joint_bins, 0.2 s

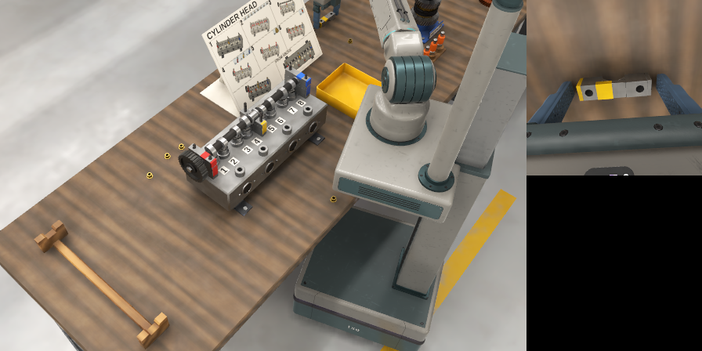R joints 66 78 22 47 -26 60 -25, 425 -587 17, -1 0 -100, -39 -92 0, 102. Torso joints 594. Base. Camera 25 1101 1312, 22 -57 -80, -93 -36 0

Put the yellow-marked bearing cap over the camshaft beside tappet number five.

128 128 128 128 128 128 128 169 128 128 128 128
